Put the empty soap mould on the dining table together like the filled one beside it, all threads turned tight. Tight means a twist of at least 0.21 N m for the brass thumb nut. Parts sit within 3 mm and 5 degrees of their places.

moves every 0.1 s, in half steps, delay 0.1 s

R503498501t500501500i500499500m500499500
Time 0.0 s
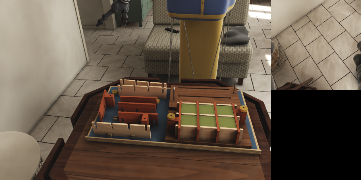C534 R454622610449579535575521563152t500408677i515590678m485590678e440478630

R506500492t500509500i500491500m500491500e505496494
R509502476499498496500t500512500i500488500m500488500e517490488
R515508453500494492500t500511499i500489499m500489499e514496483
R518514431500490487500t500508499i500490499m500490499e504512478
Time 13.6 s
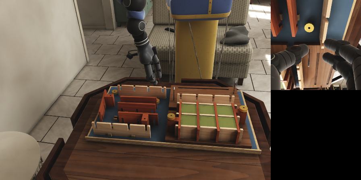C534 R512649488525597503517493598027t500475676i515525678m485525678e440530578

R426516544498500488500
R440524535500500492500
R464526520499500496500
R486520509499500498500
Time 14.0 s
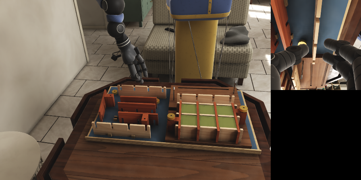C534 R494653497534594500517494598027t500475676i515525678m485525678e426535593

R499512504
Re505498494
hold
hold
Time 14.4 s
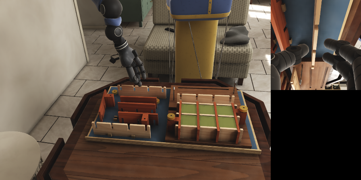C534 R493656498534594500517493598027t500475676i515525678m485525678e425537595

R503514503
R503532501t500503500i500496500m500496500
R503550501t500502499i500498499m500497499
R503556501t500508498i500493498m500493498
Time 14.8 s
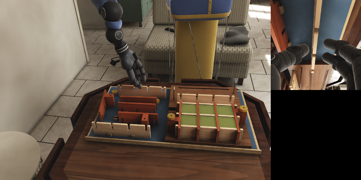C534 R493659498534594501517493598026t500475676i515524678m485524678e425538594

R503548503t500503500i500496500m500495500
R503530501t500502501m500497501
R503516501t500501501i500498501m500498501
R501506502t500503501i500497501m500496500
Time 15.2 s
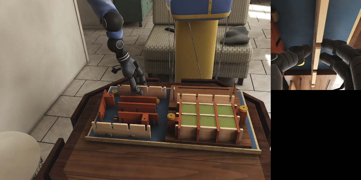C534 R494670498535594501517493598016t500480676i515519678m485518678e426544592

Rt500503501i500496501m500495500
Rt500504500i500495500m500495500
Rt500505500i500494500m500495500
Rt500505500i500494500m500495500
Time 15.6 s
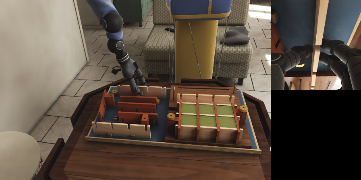C534 R493671498534594500517493598007t500484677i515514678m485513678e426544592

Rt500499500i500498500m500500499
R503494503t500509496i500493497m500493497
R503482503t500518491i500487493m500486494
R507464502t500524487i500483491m500482492
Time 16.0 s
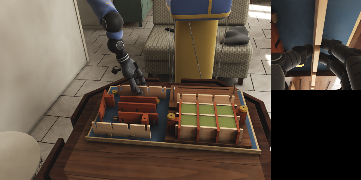C534 R493671498534594500517493598005t500485677i515512679m485512678e426544592

R521442502t500523488e506472498
R545432503
R576450503t500522489m500482492
R602476506500498500500
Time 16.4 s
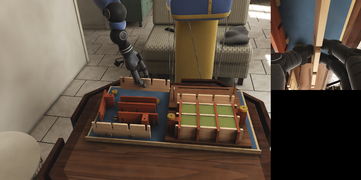C534 R500659498534594500517494598002t500487676i515511677m485511678e426539592

R611492505e534500456
R613494505
R615492506
R616494508
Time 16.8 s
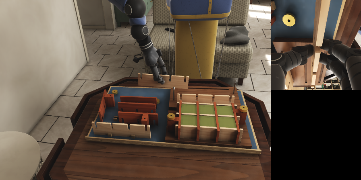C534 R523658499534594500516494599002t500487676i515511677m485511677e433538584

R613494507499498498500e545506450
R615494506e554504445
R613494507e555504447
R611494507
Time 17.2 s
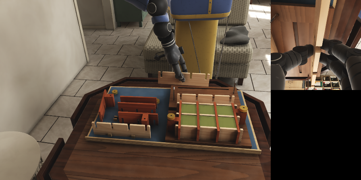C534 R544657500534594501515494599002t500487676i515511677m485511677e443538573

R604496505500498500500
R588502506
R560508504
R530512503
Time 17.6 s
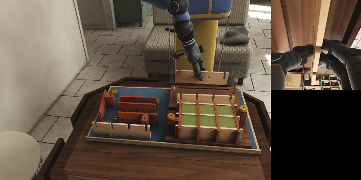C534 R568658501534594502514493599002t500487676i515511677m485511677e455540562

R511508503
hold
hold
hold
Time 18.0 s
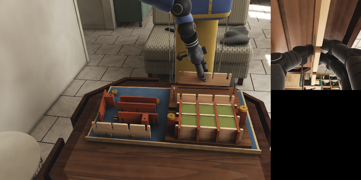C534 R570659501534594501514494599002t500487676i515511677m485511677e457541560

R498510501501500497500e500508500
R496522501
R496522501
R501514502
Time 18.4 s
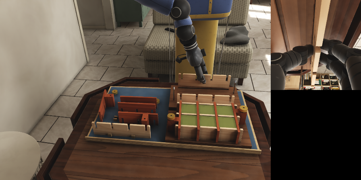C534 R569663501535594502514493599002t500487676i515511677m485511677e457543560

R503510501
R503508501
R504504501
R506500500
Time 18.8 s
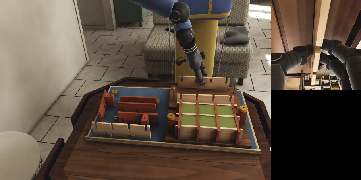C534 R569665501535594502514493599002t500487676i515511677m485511677e457545560

R504500501499500498500
R503504501
R499504503499500498500
R499502503499500498500
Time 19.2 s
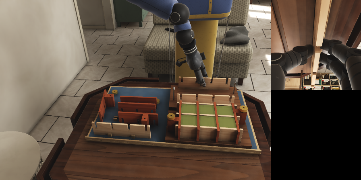C534 R570666501536593502514493599002t500487676i515511677m485511677e457546560

hold
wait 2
Rt500511495i500491496m500491496
R501496502t500499500i500499500m500499500
Rt500499500i500501500m500501500
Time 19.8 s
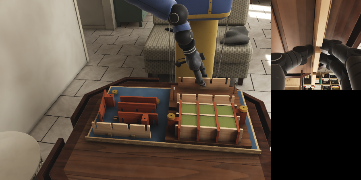C534 R569667501537593502514493599002t500487676i515511677m485511677e456547560

Rt500498500i500503500m500503500
Rt500497500i500504500m500504500
Ri500504500m500504500
Ri500504500m500504500
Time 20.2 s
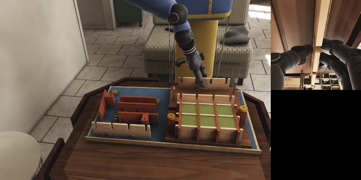C534 R569667501537593502514493599008t500483676i515514678m485514678e456546561

R503494503t500499500i500503500m500503500
R503480503t500499500
R503462501t500495500i500505500m500505500
R499436498500502500500t500493500i500507500m500507500
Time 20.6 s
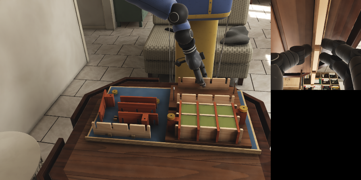C534 R569665501537593502514493599014t500481676i515518678m485518678e455546561

R491416492503508501500e492454513
R468414477511528501500e483458520
R446430462519548500500e479478521
R428464449523562501500e475500520
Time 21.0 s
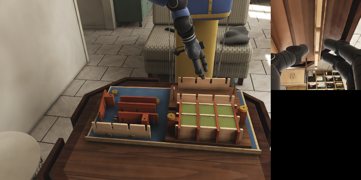C534 R566650498537593501523490597027t500474676i515524678m485524678e453537564

R419490441523566501500
R419502441523568501500
R426504445521568502500
R428504449523568501500
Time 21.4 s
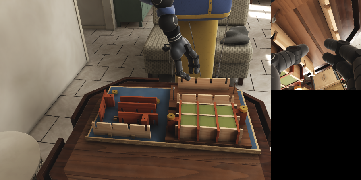C534 R549646486537593499565475572028t500474676i515525678m485525678e448539568

R428504449523568501500e492522502
R430504451521568502500e499516498
R433506454521568502500e497520499
R433504452521570500500e497526499
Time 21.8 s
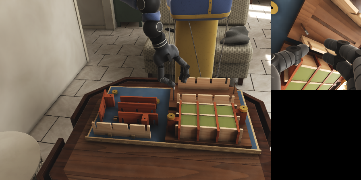C534 R533647475536593497590466526028t500474676i515525678m485525678e446543569

R433502452521570500500e503524495
R433502454522568497500e506526492
R433504452522568497500e509524489
R433504452520568498500e511522488
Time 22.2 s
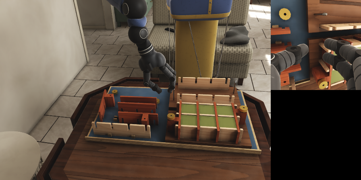C534 R518649464535593495589465472028t500474676i515525678m485525678e446548569

R433504452520568498500
R430502451520568498500
R430502449520568498500
R425502448520570498500
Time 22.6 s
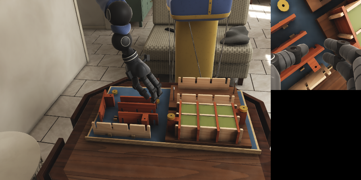C534 R503650453535594493562471427028t500474676i515525678m485525678e448552566

R425504448520568496500e543518464
R420504445520568496500e562504456
R419506441520566496500e582496441
R427510447516558497500e593506442
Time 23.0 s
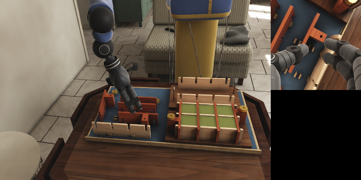C534 R486652442534594491517484403028t500474676i515525678m485525678e457554559

R440506456510544499500e594512446
R463508474504526501500e575520458
R484506488501512502500e552524473
R496502499e531518484
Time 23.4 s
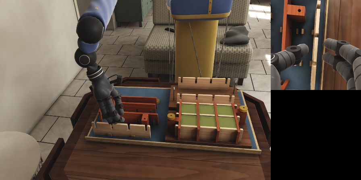C534 R473655432534594489484495401028t500474676i515525678m485525678e472555549

Re522512489
hold
hold
R507516508
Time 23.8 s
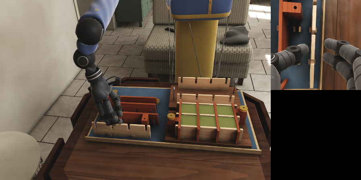C534 R471655431533594488481494402028t500474676i515525678m485525678e474556548

R508534512t500503500i500497500m500496500
R508552512502500499500t500504500i500496500m500495500
R505558509t500504500i500496500e531546486
R508550506t500504500i500496500m500495500e527540487
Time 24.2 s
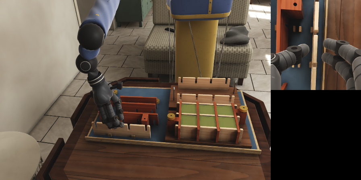C534 R472661432533594489482495402025t500476676i515524678m485523678e474560548

R502534508t500504500i500496500m500495500e522532491
R502514506t500504500i500496500m500495500e524524490
R504506507t500504500i500496500m500495500e522520491
Rt500504500i500496500m500495500e520516492
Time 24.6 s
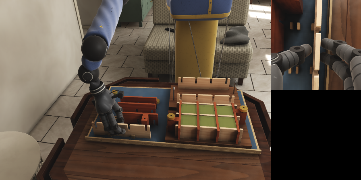C534 R472671432533594490482496402013t500481676i515518678m485516678e476565548

Rt500504500i500496500m500495500
Rt500504500i500496500m500495500
Rt500499500i500496500m500500499
Ri500495500m500501499
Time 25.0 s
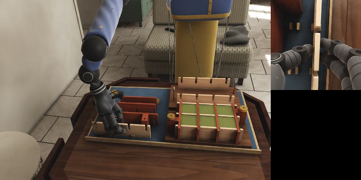C534 R472671432533594489482495402006t500485677i515514678m485513679e476565548

Rt500505498i500498499m500495498
R505498509t500515494i500492496m500488496
R505498511t500523489i500486493m500482493
Rt500524488i500483492m500481491
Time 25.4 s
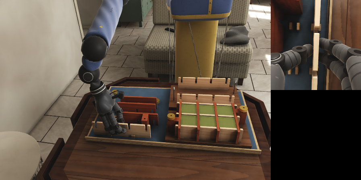C534 R472671432533594489482495402004t500486676i515512678m485512678e475565548

Rt500522489m500480491
hold
hold
R504482507
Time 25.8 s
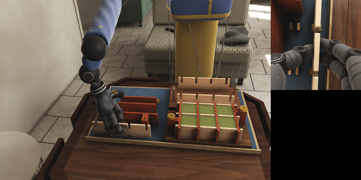C534 R473672432533594489482495402002t500487676i515512678m485511678e474565548

R505462509
R510432512
R517410516
R535404525
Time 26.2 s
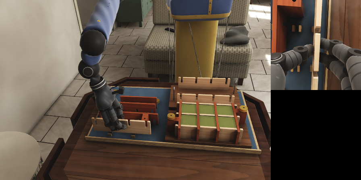C534 R473664433533594489482495402002t500487676i515512677m485511678e470560550

R552410534
R572426543e450462534
R586446549
R596464552
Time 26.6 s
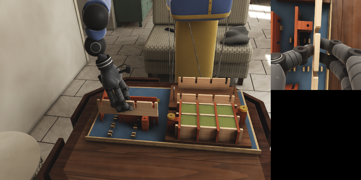C534 R483646439532594488481494402002t500487676i515512677m485511678e458549559

R598478553
R601484555501500497500
R601486555e487504510
R601486556
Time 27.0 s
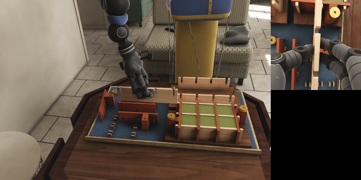C534 R501641448532594488481494402002t500487676i515512677m485511678e449548566

R599486555
R601486555
R601486555
R601486556e512506490
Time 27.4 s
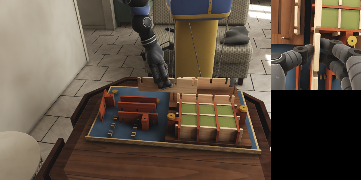C534 R522638460532594488481494402002t500487676i515512677m485511678e447549568

R601486556e512500490
R601486555e517500486
R599494555e520506483
R598508553
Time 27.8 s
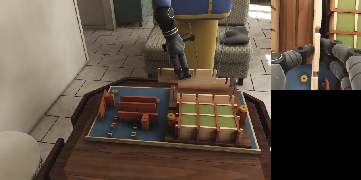C534 R546636473532594488481494402002t500487676i515512677m485511678e449549566

R591534551
R571562541
R553582530
R531586518e511550488
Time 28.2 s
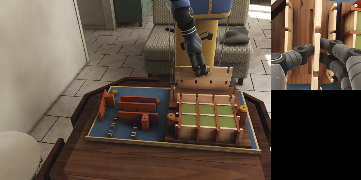C534 R564643483532594489481494402002t500487676i515512677m485511678e454554561

R514574510
R504548507
R501524504
R503506501500500500500
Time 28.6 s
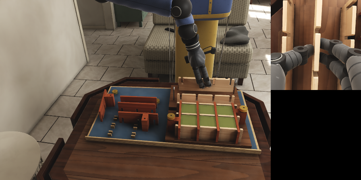C534 R568659485532594489481495402002t500487676i515512677m485511678e456563560

R503502501
hold
hold
hold
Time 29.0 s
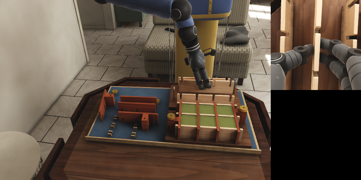C534 R568660485533594489482495402002t500487676i515512677m485511678e456564560

hold
R502494499
R499494498
R499496498
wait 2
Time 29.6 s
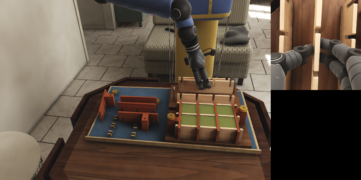C534 R568660484533594489482495402002t500487676i515512677m485511678e456563560

R500510500499498504500
R497522499500498506500
R498522501t500521490m500479490
R501516502
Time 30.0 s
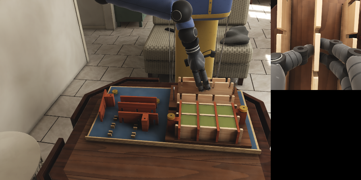C534 R567662484531595489483495402002t500487676i515512677m485511678e457564559

R501510502
R503506501
R504502501
R506502500
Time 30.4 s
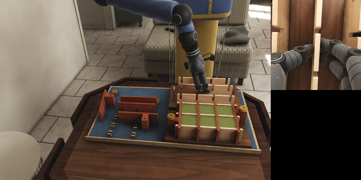C534 R567665484530595490483495402002t500487676i515512677m485511678e457566559

R506506500500500500500
R503508501499500498500
R501510504
R499512504
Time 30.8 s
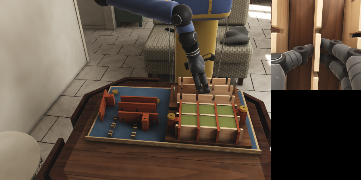C534 R568666484531594489482495402002t500487676i515512677m485511678e457566559

hold
hold
R501504504e500496500
R501494504
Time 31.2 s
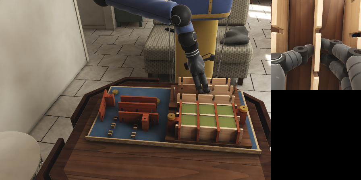C534 R567666484532594489483494402002t500487676i515512677m485511677e457567559

R501488502
R503482501
R503482503
hold
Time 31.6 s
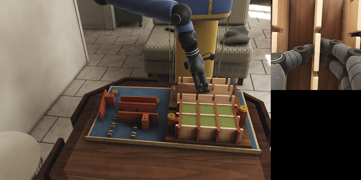C534 R567664484531594489482495402002t500487676i515512677m485511677e457565559

hold
hold
hold
hold
R501502502499498503500
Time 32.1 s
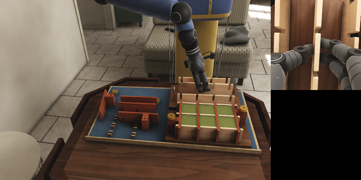C534 R567663484531594489482495402002t500487676i515512677m485511677e457564559

R501508502
R503510501499500503500
R503508501
R504504501
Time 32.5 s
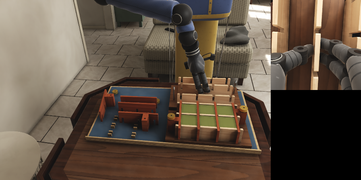C534 R567665484530595489483494402002t500487676i515512677m485511678e457565559

R507502502
R505506503499500498500
R503508501
R501510502
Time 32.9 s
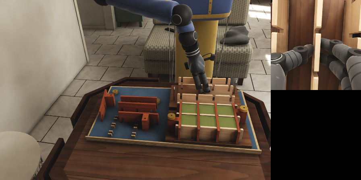C534 R568666484531594488483493402002t500487676i515512677m485511677e457566559

R501512502500500500500
hold
hold
hold
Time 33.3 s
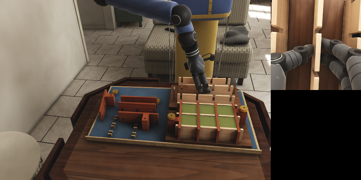C534 R568666484532594488483493402002t500487676i515512677m485511677e457566559

R501512504t500520491
R501510504
R501502504
R501494504
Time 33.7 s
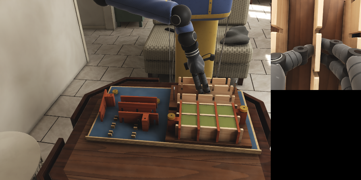C534 R568666484532594488483493402002t500487676i515512677m485511677e457566559

R501488502
R501482502
R503484503
hold
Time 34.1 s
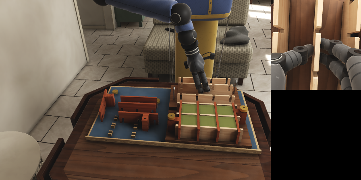C534 R567664484531594488483494402002t500487676i515512677m485511677e456566560

hold
hold
hold
R501502502499498503500
R501508502
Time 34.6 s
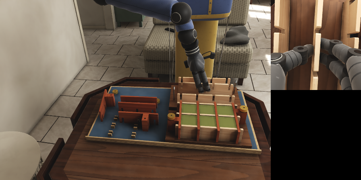C534 R567664484531594488483493402002t500487676i515512677m485511677e456565559

R503510501
R503508501
R505504503
R507502502
